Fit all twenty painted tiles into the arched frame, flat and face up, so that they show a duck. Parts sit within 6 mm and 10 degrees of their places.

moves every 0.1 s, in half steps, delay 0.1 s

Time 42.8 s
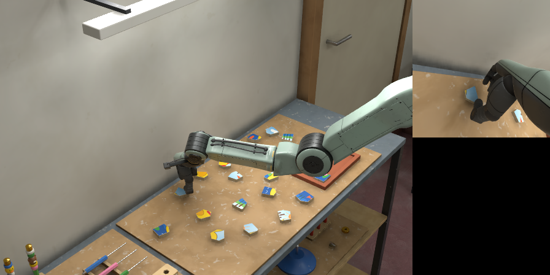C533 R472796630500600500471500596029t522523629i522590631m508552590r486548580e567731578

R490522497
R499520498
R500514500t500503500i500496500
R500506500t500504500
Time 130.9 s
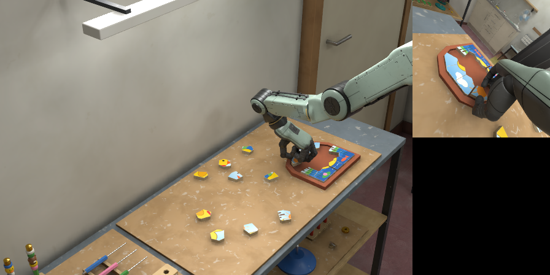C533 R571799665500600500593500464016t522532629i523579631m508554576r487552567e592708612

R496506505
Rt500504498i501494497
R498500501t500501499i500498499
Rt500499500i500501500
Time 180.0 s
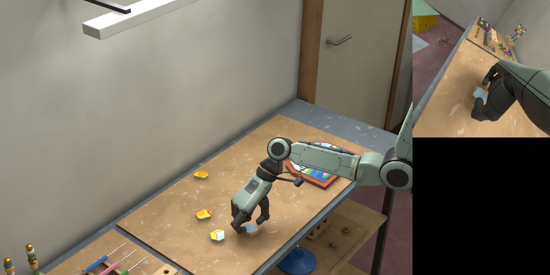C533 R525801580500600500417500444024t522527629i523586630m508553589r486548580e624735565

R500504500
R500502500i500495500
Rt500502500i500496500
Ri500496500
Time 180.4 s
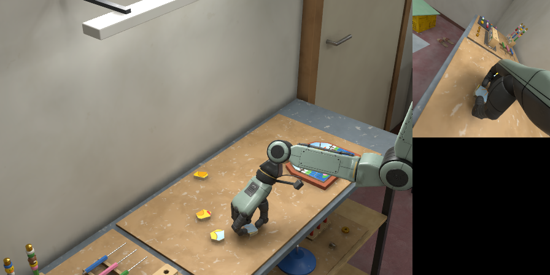C533 R525802580500600500417500444017t522531629i523581630m508553589r486548580e624735565

Rt500499499i500499499
Rt501501499i501497499m500500497r500500497
Rt501504498i501496498m500500496r500500496
hold
R500494500t500506498i501493498m500500496r500500496
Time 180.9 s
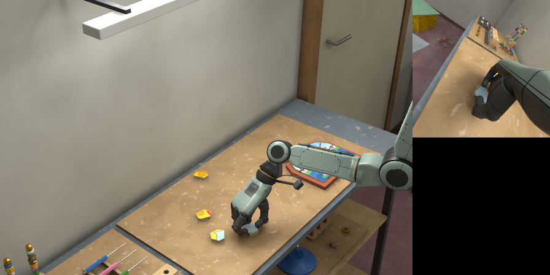C533 R525802580500600500417500444017t523531629i523580630m508553587r486548577e624735565

R500488500m500500496
R500480500m500500496r500500497
R503472505m500500496r500501497
R515468521
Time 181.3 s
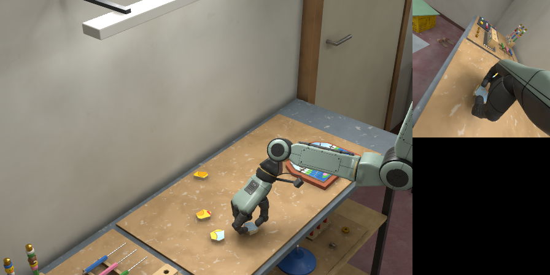C533 R525800580500600500417500444016t523531629i523580631m508553582r486548573e624735565

R527468542500498500500m500500497r500501497
R544476569500496500500m500500497r500501497
R558486589499494498500
R564492597499494498500m500501498r500501498
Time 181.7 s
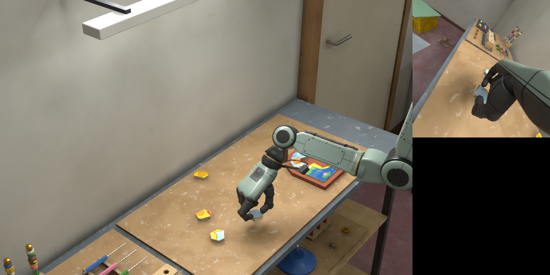C533 R531793590499600500418500443016t523531629i523580631m508553578r486550569e626735566

R563496600502494499500
R562498598
R564500597500496497500
R564500597500494497500
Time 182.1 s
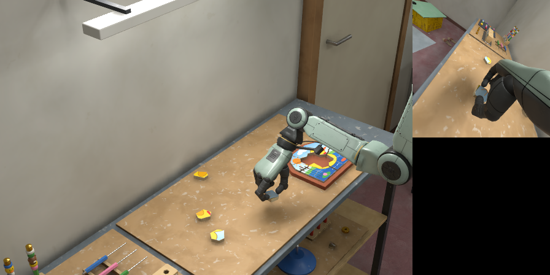C533 R545792611499600500420499440017t523531629i523580631m508554576r486551568e625734571

R562500598500494497500
R563500600500494497500
R563500600500494497500
R563502600502494499500
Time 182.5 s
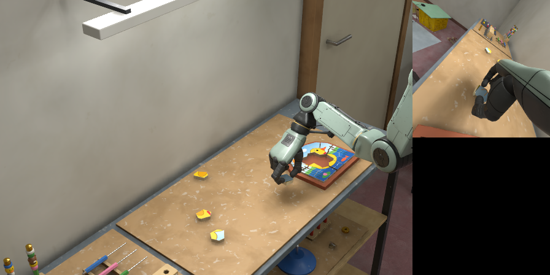C533 R559792632499600499423499437017t523531629i523580631m508554576r486551568e623732582

R562502598502494499500
R562504595
R559506591502496496500
R546508573
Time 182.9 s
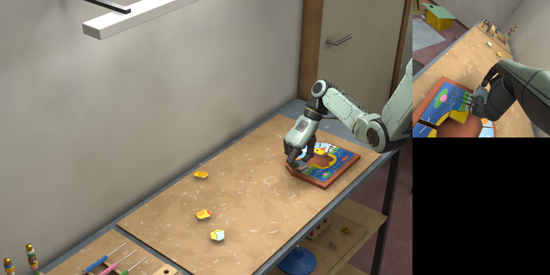C533 R573793654499600499425499434017t523531629i523580631m508554576r486551568e622727598

R531508551502496499500
R516506526
hold
hold
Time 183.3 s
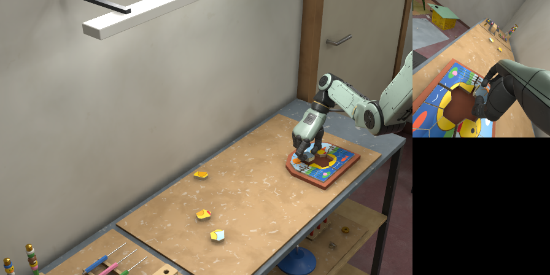C533 R580794666499600499427499432017t523531629i523580631m508554576r486551568e623721610

hold
R500506500502498499500
R500512500500496500500
R500512500
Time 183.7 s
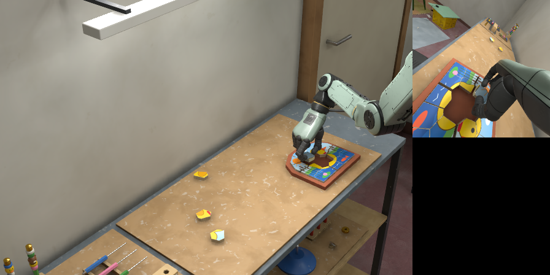C533 R580795666500600500427500431017t523531629i523580631m508554576r486551568e622721609

R500512500
R500514500
R500512500
R497508500
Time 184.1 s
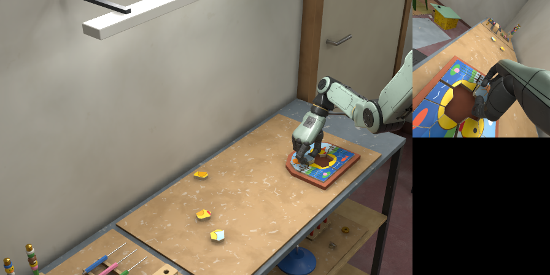C533 R580798666500600500428500431017t523531629i523580631m508554576r486551568e622720611

R494504499
R494502499
R496500498t499504499i500495498r500501500
Rt499501499i500498499
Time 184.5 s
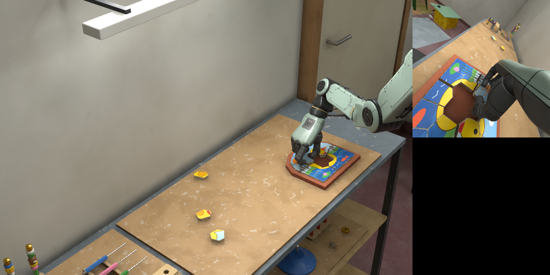C533 R580799666500600500428500431017t523531629i523580631m508554576r486551568e622720611

Rt499500500i500501500r500499500
Rt500499500r500499500
Ri500502500
Rt500498500i500502500
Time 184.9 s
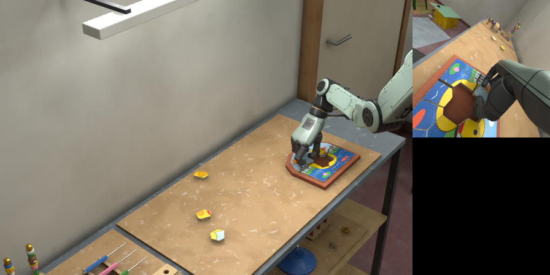C533 R579799665500600500428500431018t523531629i523580631m508554576r486550568e622720611

Rt500497500i500504500m500499503r500499503
Rt500499500i500503500m500499508r500499506
Rm500498509r500498507
Rm500499508r500499507
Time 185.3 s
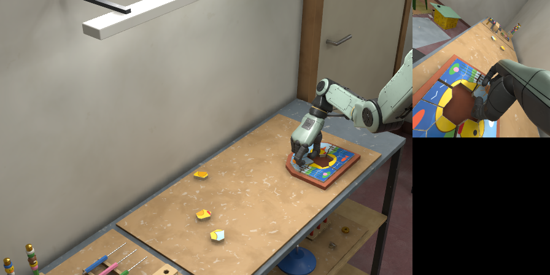C533 R579799665500600500428500431022t523528629i523584631m508553579r486549570e622720611

Rm500500506r500499506
hold
hold
R500488500r500500501
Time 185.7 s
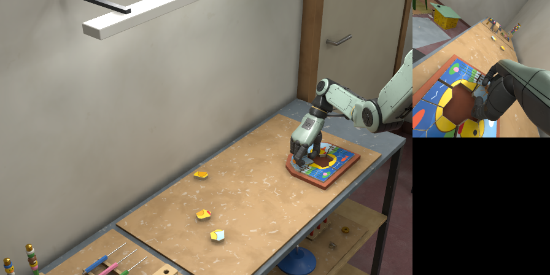C533 R579799665500600500428500431021t523529629i523585631m508552588r486548578e622720611

R497474500500502500500t499498499i499501499m500500501
R475468496500512500500t499495499i499505499
R447470494500524500500
R415478491500538500500
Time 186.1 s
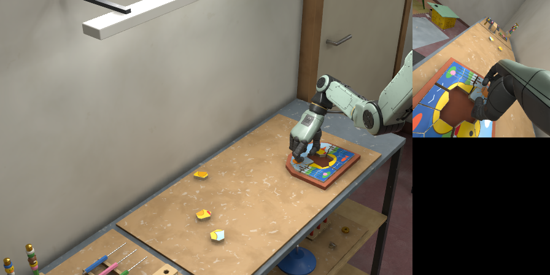C533 R577795665500600500425500434023t522527629i522586630m508552589r486548579e622721609

R393488487500550500500
R382494485500556500500
R382496485501558502500
R382496485501558502500
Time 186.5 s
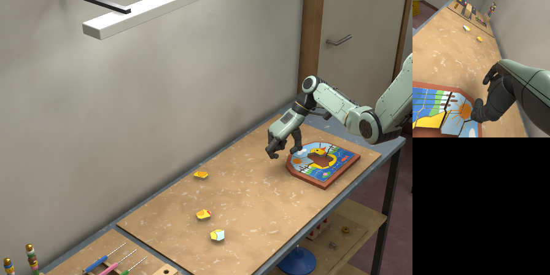C533 R555791663501600500407501463028t522524628i522590630m508552590r486548579e617724602

R382498485501556502500
R386500487502554503500
R389502488502552503500
R396502488502550503500
